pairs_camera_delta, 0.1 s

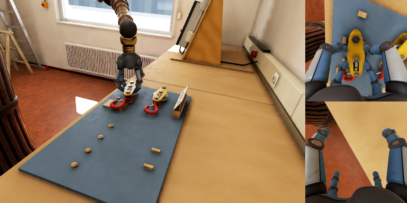R -435 115 57, -8 89 46, 2 46 -89, 195, tips 0 -110 179, 109 0 179, 0 109 179, -109 0 179. L -116 -76 967, -2 90 43, 74 -28 61, 64, tips 0 42 178, 41 -4 177, 5 -42 177, -41 5 177. Base. Camera 1416, 8 -88 -47

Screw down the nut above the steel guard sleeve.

R: position x=+0 y=+0 z=+0 index index_x=+0 index_y=+0 index_z=+0 middle middle_x=+0 middle_y=+0 middle_z=+0 | L: position x=+1 y=-4 z=-3 rotation rx=+0.9 ry=-0.6 rz=+1.2 grip=-15 thumb thumb_x=+0 thumb_y=-20 thumb_z=-9 index index_x=-26 index_y=+16 index_z=-12 middle middle_x=-14 middle_y=+27 middle_z=-12 ring ring_x=+26 ring_y=-15 ring_z=-12 | base forward=+0 left=+0 turn_left=+0.0
